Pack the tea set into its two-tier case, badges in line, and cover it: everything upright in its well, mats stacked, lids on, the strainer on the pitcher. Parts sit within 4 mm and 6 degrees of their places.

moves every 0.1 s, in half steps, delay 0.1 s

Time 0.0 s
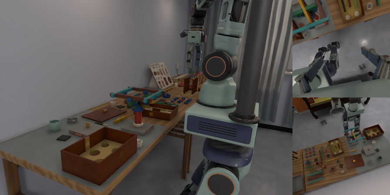C514 R566526524500600500548500588138e583426443

hold
B501499500
B504495500
B507490501
B511485502
B515480502
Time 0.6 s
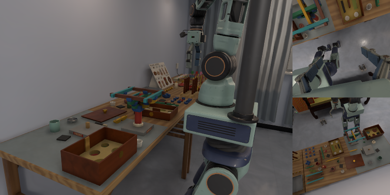C514 R566526528500600500548500588138e583426448

B519476502
B521473503
B523470503
B525467503
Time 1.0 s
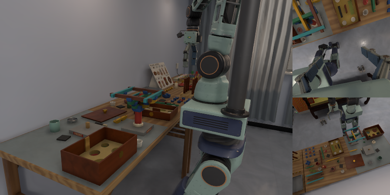C514 R562526543500600500547500588138e581426462

B527465503
B528464504
B528463504
B528463504
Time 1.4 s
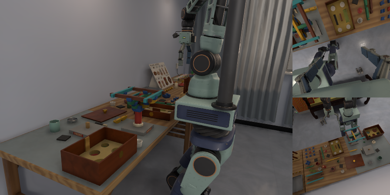C514 R558526562500600500546500589138e577426482

B528464504
B527465503
B525466503
B523469503
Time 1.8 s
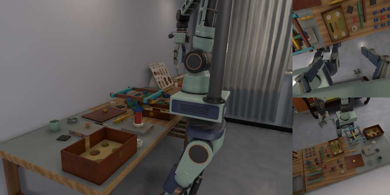C514 R554526579500600500546500589138e574426501

B521473503
B518476503
B515480502
B512484501
